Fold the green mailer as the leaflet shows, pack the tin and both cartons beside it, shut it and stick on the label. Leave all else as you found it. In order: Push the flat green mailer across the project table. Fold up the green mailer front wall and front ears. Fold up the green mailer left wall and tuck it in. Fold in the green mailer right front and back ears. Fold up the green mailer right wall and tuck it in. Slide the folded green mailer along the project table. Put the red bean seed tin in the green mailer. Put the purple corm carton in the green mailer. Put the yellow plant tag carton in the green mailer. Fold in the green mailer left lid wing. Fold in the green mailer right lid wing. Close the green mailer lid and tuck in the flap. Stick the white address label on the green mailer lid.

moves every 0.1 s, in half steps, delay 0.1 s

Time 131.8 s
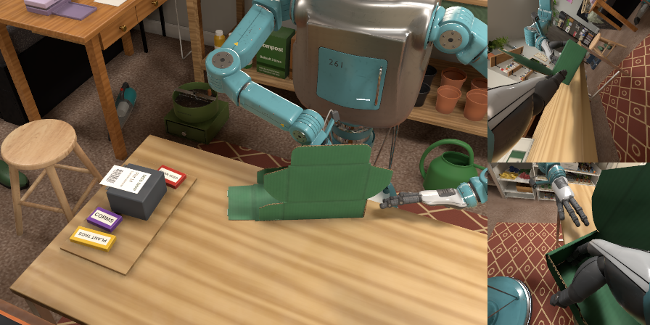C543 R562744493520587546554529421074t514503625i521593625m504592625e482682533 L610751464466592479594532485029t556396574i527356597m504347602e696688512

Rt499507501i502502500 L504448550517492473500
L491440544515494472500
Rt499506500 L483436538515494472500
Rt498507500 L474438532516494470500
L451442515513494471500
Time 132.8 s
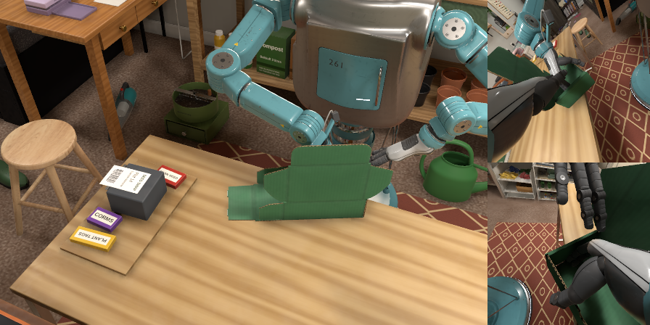C543 R562744492520587546554529421074t515503624i521592625m504591625e483682533 L591724476513599499599487497029t556396574i527356597m504347602e673696490

Rt498505501 L501500498500500500500
L501502498
Rm498501502
Lt503502501i500502502
Lt517516510i498510510m500506506
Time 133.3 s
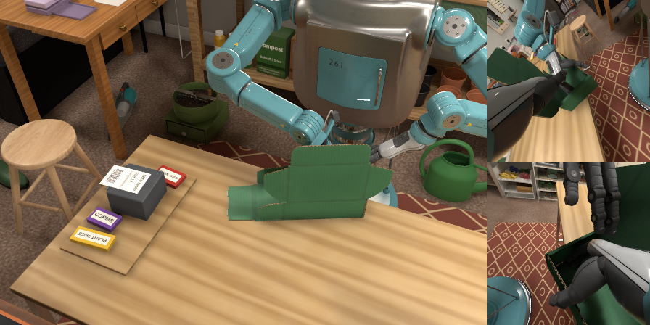C543 R562744492520587546554529421075t515502624i521592625m504591625e483682533 L590723476514599499599486497029t556396574i527357597m504347602e672696489

Ri501501500 Lt522544528i497518517m500517515
Lt503573543i495531523m500533520
Rm498502501 Lt462589541i496524516m500534514
Rt499506501 Lt442575523i498517509m500528508
Li499508503
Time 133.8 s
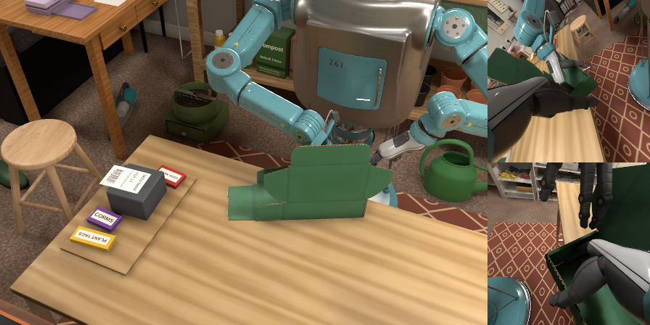C543 R562744492519587545554529421075t515501625i521592625m504591626e483682533 L590723476514599499599486497094t531499626i521391623m504390624e672696489

Lt479521497i500505502
Rm498503500 Lt490508498
Rt498507500
hold
Rm498503501 L494506499501496498500
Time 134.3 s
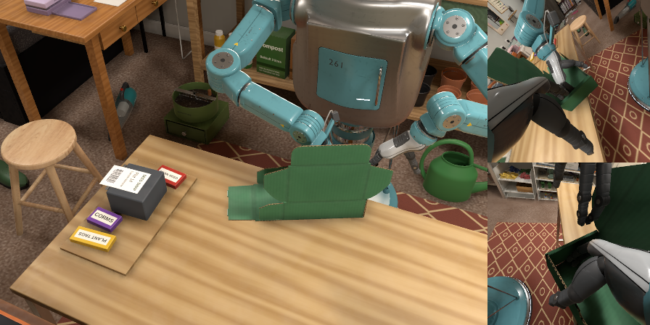C543 R562744492519587546554529421075t515502624i521592625m504591625e483682533 L590723476514599499599486497096t516512623i521394624m504393625e672696489

L479514503501492494500
L472522503499490493500
Ri500501500 L482526501
L496524500
hold
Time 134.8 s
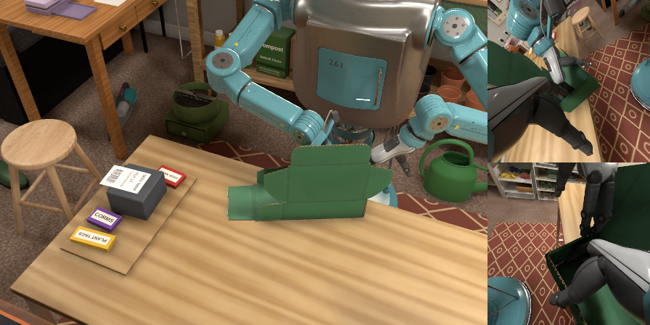C543 R562744492519587546554529421074t515503624i521592625m504591625e483682533 L586728477517598500598483502096t515512623i521394624m504393625e668699489

Rt498505501
Rm498504502
Rt498505501
Ri501500500
hold
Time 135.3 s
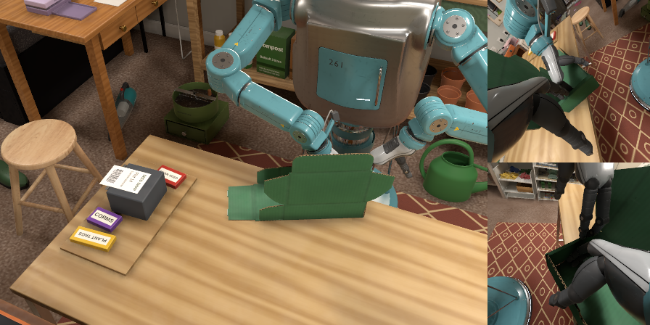C543 R562744492520587545554529421075t515501625i521592625m504591626e483682533 L586728477517599500598483502096t515512623i521394624m504393625e668699489

hold
Rm499505501 L500502496
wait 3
L498504499502498501500
Rt499506500m499506500 L497510501502496501500
L500512500
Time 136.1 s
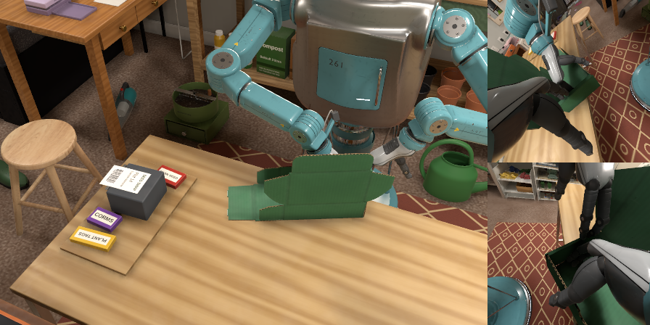C543 R562744492519587546554529421075t515502625i521592625m504591625e483682533 L586729477517599501599483503096t515512623i521394624m504394625e668700489

L500514500
Rt498505500 L503520499
L503524499
Rt498504500 L504526500m499499501
L505526498
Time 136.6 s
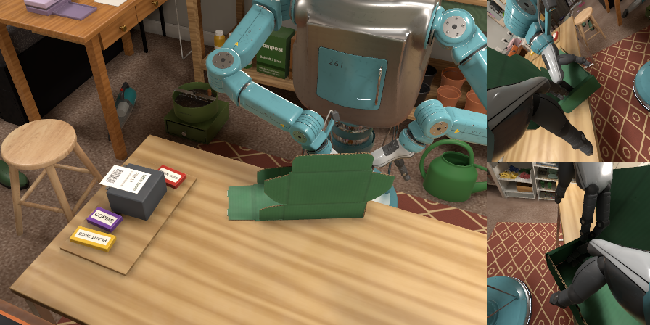C543 R562745493519587546554530421073t515504624i522592625m504592625e483682533 L585731477514599500599486504096t515512623i521392623m504391624e669700490

Ri500501500
Rt499502501m497505502 L504508500m500503501
Rt500501501 L504506500500500496500i500505502m500503501
Rt500500501i500501500 Lm500504501
Li500506502
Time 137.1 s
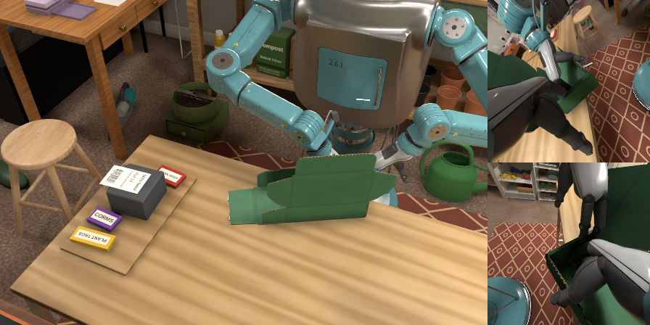C543 R562744492520587545554529421074t514503625i521592626m505592625e483682533 L586733477516599500599484504096t515512623i521391623m504392625e669701490

Rt500501500 L503502499t500491501i500504501m501503500
Rt500501500 L498494499i500503501m501502500
L496484498t500492501
Rt501500500 L499474497t500494500m500501500
Rm496504501 L505470498t500494500
L509472500t500495500
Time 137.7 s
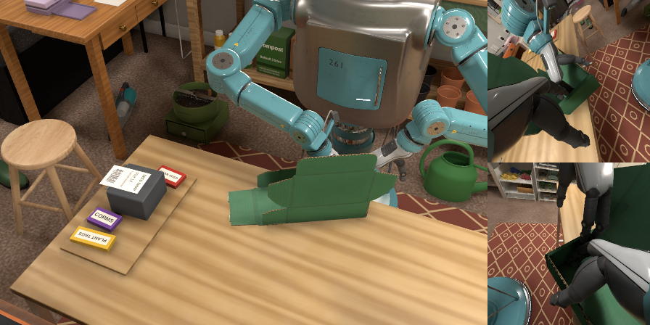C543 R562744492520587545555529421074t515502625i521591626m505592625e483682533 L586728477517599501598483504091t515499624i521394624m504394625e667699488

L504480500499498502500t500495500
Ri500502499 L495494502499494506500t500494500
Rt500500499 L490504502500492509500t500493500
L491506500501496512500t500492500
Ri501502500 L495508498499498511500t500489500
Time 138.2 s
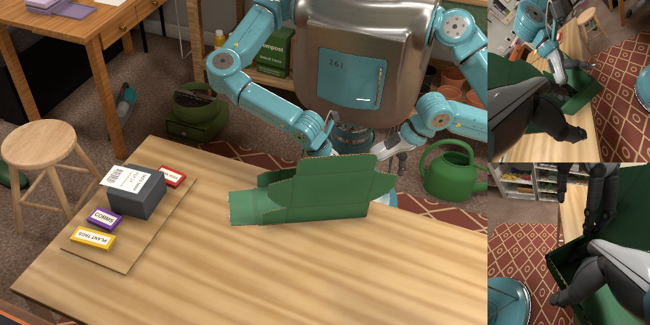C543 R562744492520587545555529421074t515503624i521591625m504592625e483682533 L585726477512599501599488508082t515491624i521394624m504394625e669699490

Rt500499500 L495508498499500513500t500489500
L495508498499500513500t500490500
L495506498499500511500t500492500
L494506499499500511500t500494500
L494506499499500511500t500495500
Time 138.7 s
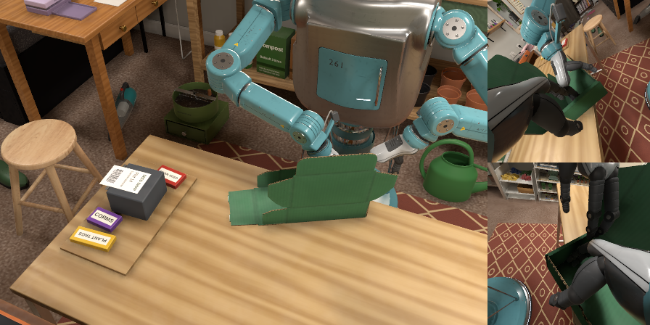C543 R562744492520587545555529421075t515502624i521592625m504592625e483682533 L583727477502600500600498508068t516477624i521394624m504394625e673700493

Rm496505501 L494506499499500511500
L494508499499500511500
L492506498499500513500
L492506498500500513500
L491504500501502512500
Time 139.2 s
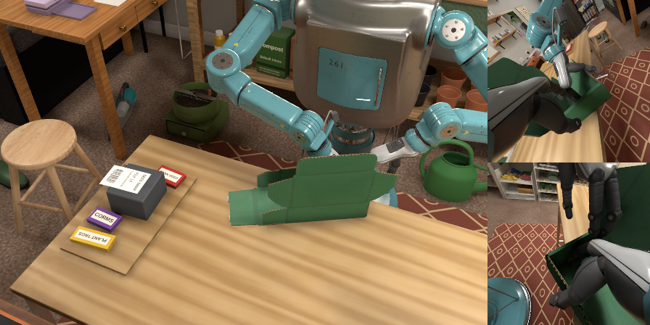C543 R562745492520587545555528421076t515502624i521592625m504592625e482683534 L581729476490599499599510508063t516473624i520397625m504394625e676701497

L493506501499502511500t500501499i501504501m500502500
L491506500499500511500t500492498i501509503m500505501
L491504500499500511500t499500500i502505500m500505500
L491504500499502511500t499502501m500505500
Ri501500501m497505502 L491504500499502511500t500503501m500504500
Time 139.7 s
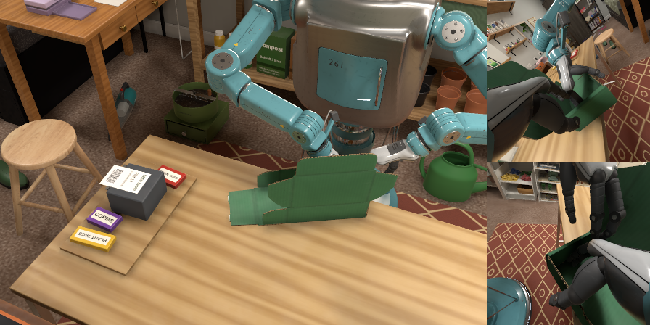C543 R562745492520587545555528421076t515502624i521592625m504592625e482683534 L579729476481598498598519508053t515470624i519406627m504399625e678703499

L491504500499502511500i502501499m500505500
Ri501500500 L491504500499500513500i502502499m500505500
L491502500499500511500t500499500i502502500m500505500
L493502501500502509500i501504500m500505500
L491502500499502506500t500499500i501505500m500505500
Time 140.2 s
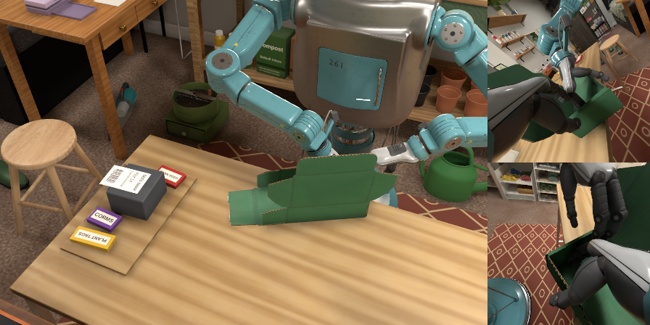C543 R562744492520587545555528421075t515502624i521592626m504592625e482683534 L577730476471596497595529508048t515472624i520413626m504406625e679704502

L491502500t500499500i501504500m500505500
L493502501t500498500i501504500m500505500
L493502501i501505500m500505500
L495506502t500498500i501505500m500505500
L497510501t500498500i501505500m500505500
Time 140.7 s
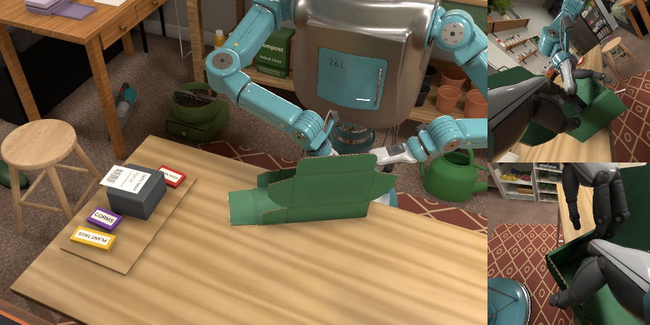C543 R562744492520587545555528421075t515502624i521592626m504592625e482683534 L575730476469595497595531508038t515470624i520422625m504414625e678705502

L499510502t500498500i501505500m500505500
Lt500498500i501505500m500505500
Lt500498500i501505500m500505500
Lt500497500i501504500m500505500
Lt500497500i500504500m500505500
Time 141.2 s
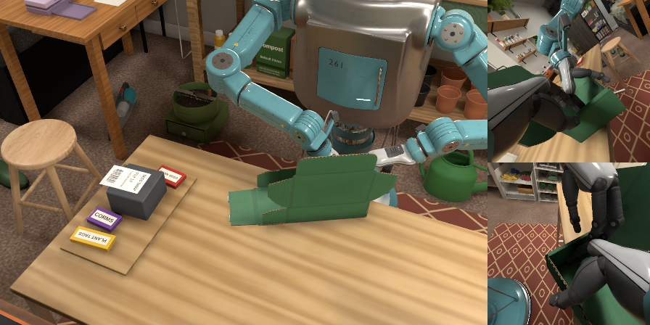C543 R562744492520587545555528421075t515502624i521592626m504592625e483682533 L575731476469595497595531507026t515468624i521431625m504422625e678705502

Ri500501500m497505501 Lt500497500i500504500m500505500
Lt500497500i500504500m500505500
Lt500497500i500504500m500505500
Li500504500m500505500
Li500504500m500505500
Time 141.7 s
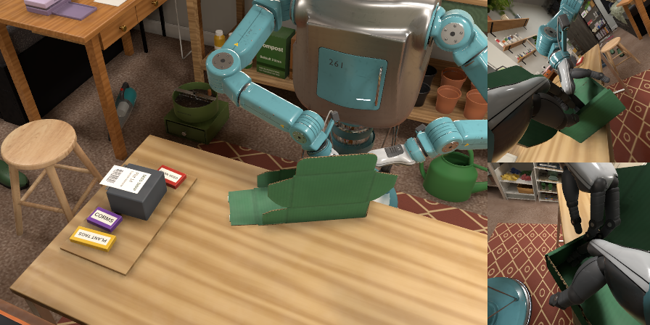C543 R562744492520587545555528421075t515502624i521592626m504592625e483682533 L575731476469595497595531507014t515463625i521437625m504430625e678705502

Li500505500m500505500
Li500505500m500505500
Ri500501499 Li500504500m500505500
Rm497506500 Lm500505500
Lm500505500
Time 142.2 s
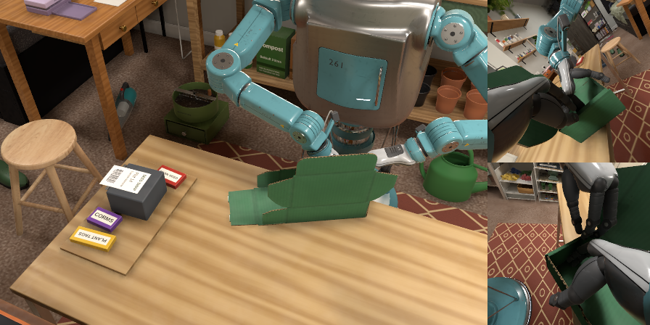C543 R562744492520587545555529421075t515501624i521591625m504592625e483682533 L575731476469595497595531507007t515462625i521443625m504438626e678705502

Li500501500m500506500
L500506500t500493498i500504499m500502499
L502510501t499500500i500501500m500503500
Ri501501501m497505502 L502512501t500501500i500499500
hold
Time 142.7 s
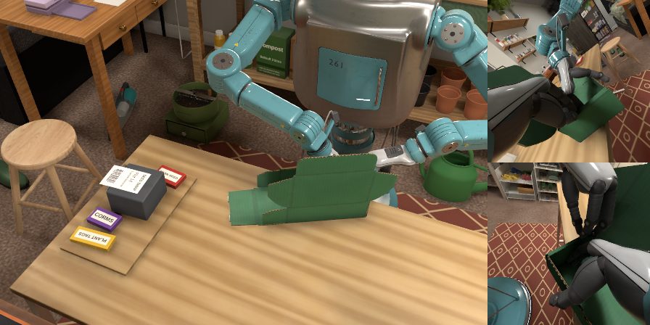C543 R562745492520587546555529421076t515502624i521592625m504592624e483683533 L575732476469595497595531507000t515460624i521446625m505443625e679706503

hold
hold
L501506498m499501499
R500516504 L501508498i500499501
L501510498
R502516505 L501512498
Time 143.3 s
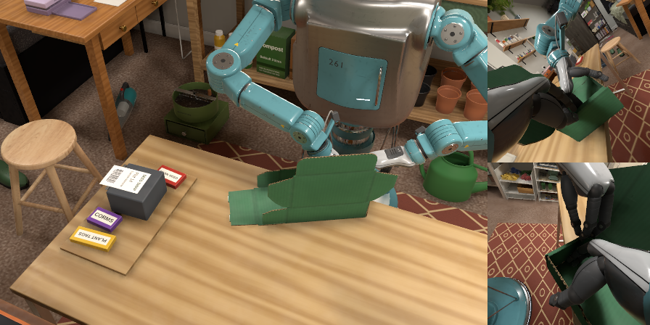C543 R562745492520587545554529421075t515501624i521592626m504591625e483682533 L575733476469595497595531507003t515462624i521443626m504444625e679706503

hold
R502516505
Ri500501499 L500514500i500502499m501501500
Rm497507501 L500518500
L502522501i500502499m501500501
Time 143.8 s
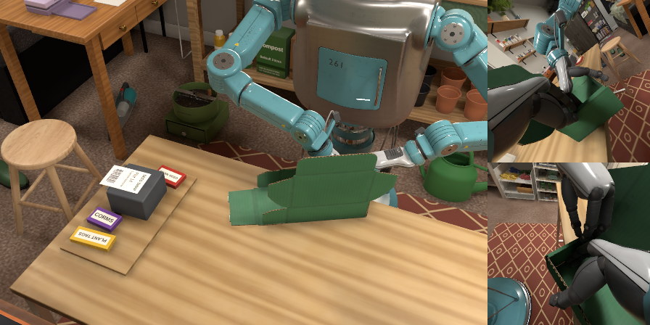C543 R562744492520587545554529421075t515501624i521591625m503591625e483682533 L575733476468595496595532507003t515462624i521443626m504444624e678706503

L502524501i500502499
Ri501502500m498508502 L502524501503500497500i500503499
Rt500501501 Lm500498502
Lt500495499i500504499m500499501
Rm499509501 Lt500493498i499505499m500500501
hold
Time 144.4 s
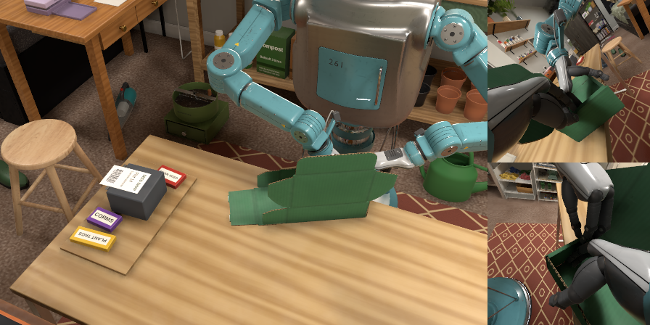C543 R562744492520587545554529421076t515501625i521592625m503591625e483682533 L575734476468595496594533507004t515462624i521443626m505444623e679706504

hold
Ri501501500m499509501 Li500505498
Rt500502500
L504524500
hold
Rm499509501 L504528502
L504530502
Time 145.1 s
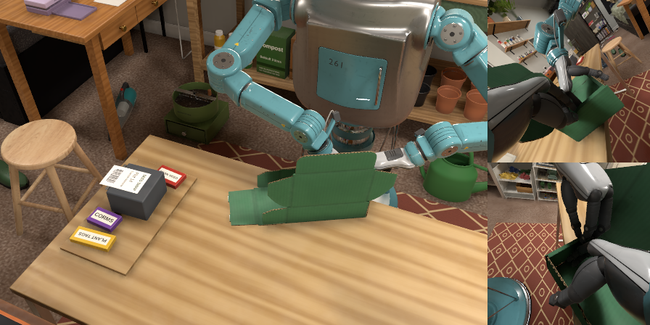C543 R562744492520587545554529421075t515502625i521592625m504591625e483682533 L575734476467594496594533507003t515461624i521442626m504443623e679706504

Rm499510501 L504532502
Ri501501501 L504534502
hold
Rt500501499
Ri501500500
hold
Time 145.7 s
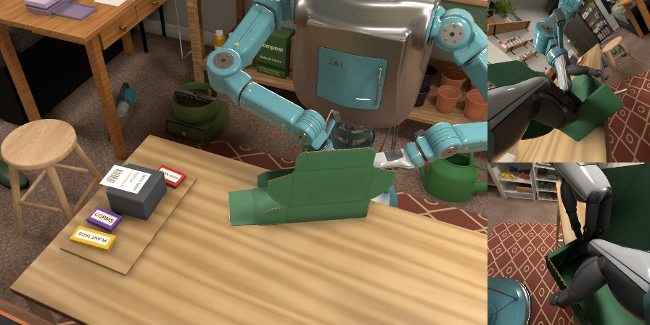C543 R562744492520587545554529421074t515503624i521592626m504591625e483682533 L575734476467594496594533507003t515461624i521442626m504443623e679706504

R502516505
R500512504t500499500i500500499
R498506505
R496502505m499510500
R492496503t500499501 L504530500
R486482502m500506500 L504526500
R482460501m500502500 L505522498
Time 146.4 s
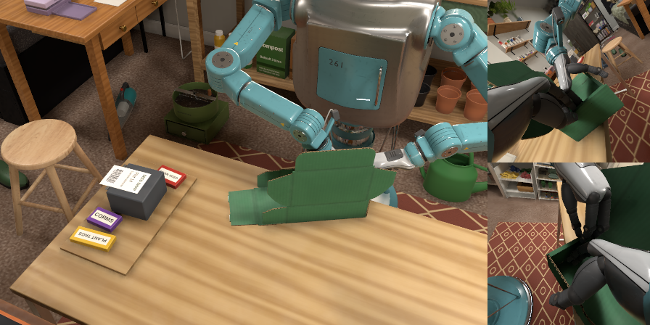C543 R560742493519586547554531422080t515501624i521592625m503601626e481681534 L575734476467594496594533507003t515461624i521442626m505443623e679706504

R476430500m501494500 L505516498
R472416498m501492500 L504512500
R480440500m500493500 L503510499
hold
hold
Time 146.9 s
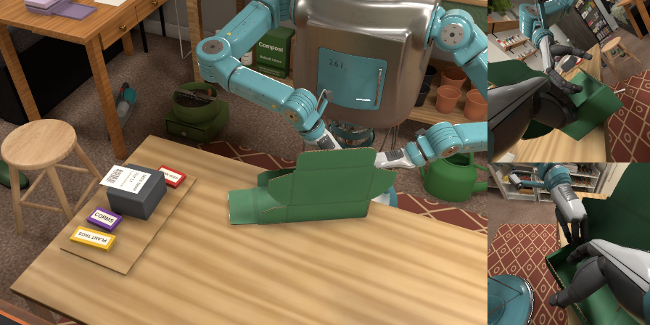C543 R555728494519586547554531422076t515501625i521592625m504593626e477674535 L575734476468595497594532507003t515461624i521442626m505443624e679706504

R499502497
hold
R483498508493494501500e482490511 L503508499t500498499i500503499m500501500
R453492525481486502500e454486538 L501502498t501500500i500501500m500501500
R430486538472480503500e433486564 L498496499t500501500i500499500m500499500
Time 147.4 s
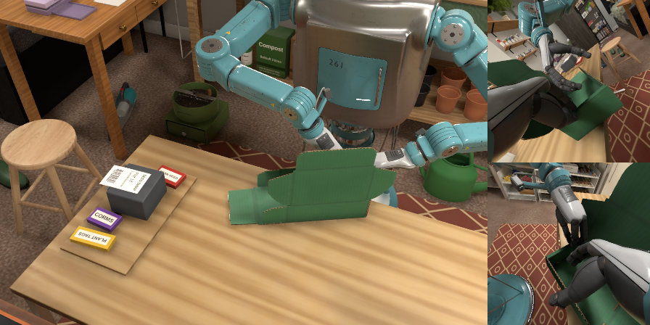C543 R553727495517588545556529422076t515501625i521592625m504592626e472672539 L575734476468595497595532507004t515461624i522442626m505443624e679706503

R422486546470476504500e430488576 L497494501t500501500i500498500m500498500
R424486547470476504500e434490582 L495496502502500492500t500502500i500497500m500497500
R423486544470476504500e441492590 L492502503501500478500t500503500i500496500m500496500
R421486543470476504500e447492597 L489508504503500470500t500508500i500494500m500493501
R422488546470476504500e453490604 L489514504502500468500m500495501
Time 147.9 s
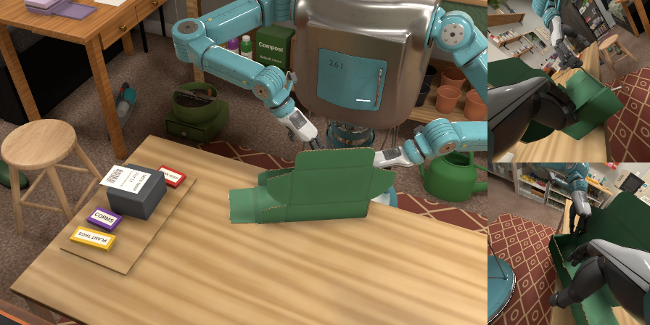C543 R532723505507598520571509430076t515501625i521592625m504592626e455669562 L574733477478598498597522508011t515465624i521438626m505439624e673707499

R426492547470478504500e462496608 L492522503503500470500
R427496548472480503500e470498614 L494524504503500475500t500503500i500500499
R437516557476484495500e482506621 L498522505501500483500
R451544570480494486500e492506628
R462566579485500480500
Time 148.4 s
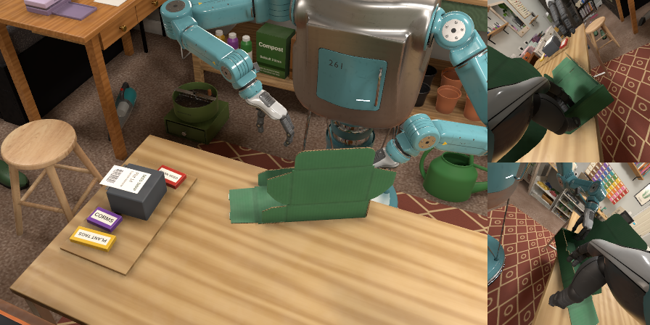C543 R513726520509599493581489443076t515501625i521592625m504592626e448669593 L574739478500600500600500508021t515471624i522435625m505435625e665708494

R467574582486502478500
R467572577485502480500
R468566569486502483500
R473558560488502483500
R483538538
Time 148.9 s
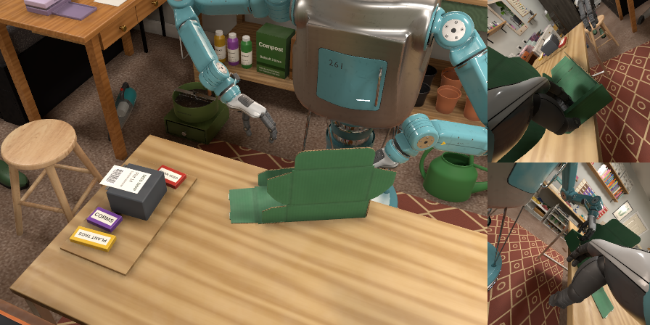C543 R506742537525595482577469444076t515501625i521592625m504592626e451669616 L574739478500600500600500508022t515472624i522435625m505435625e665709494

R493514515497500497500
R499502502
hold
hold
hold
hold
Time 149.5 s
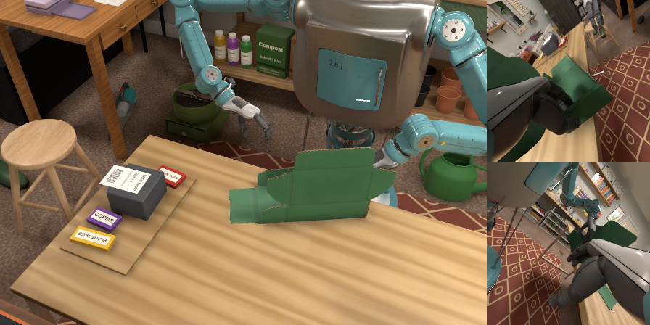C543 R504745541528594480576466444076t515501625i521592625m504592626e452668617 L574739478500600500600500508022t515472624i522435625m505435625e665709494

L499500502
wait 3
Lt500496500i500503500m500505500
L498500499500502500500
Lt500496500i500503500m500505500
Lt500497500i500504500m500505500
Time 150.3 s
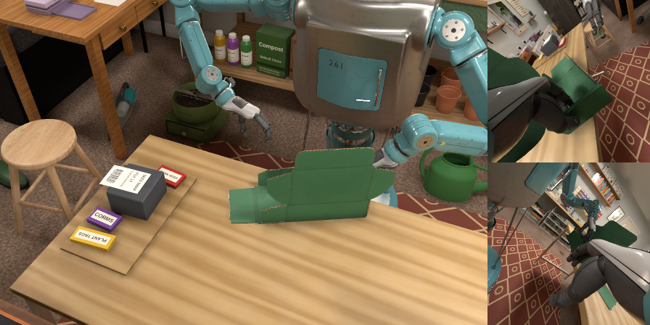C543 R504745541528594480576466444076t515501625i521592625m504592626e452668617 L573739478500600500600500507014t515468624i522438625m505440625e665709494

Lt500497500m500505500
Lt500497500i500504500m500505500
Lt500496500i500504500m500500499
Rt504503500i500503500 Lt500501500i500504500m500500499
Rt532521499i501512498m500510500 Li500504500
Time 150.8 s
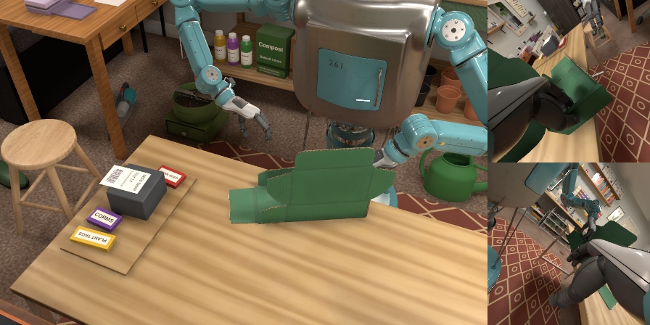C543 R504745541528594480576466444076t516502625i521593625m504592626e452668617 L573739478500600500600500507008t515466625i522443625m505443625e665709494

Rt553547486i503533487m500531496 Lt500497499i499500500m500502500
Rt550569468i504541478m500545489 Lt500494499i499500500
Rt516577455i504534477m501546478
Rt487560461m501529481 Li500501499
Rt478533480i501509491m500514487 Li500502499m500502499
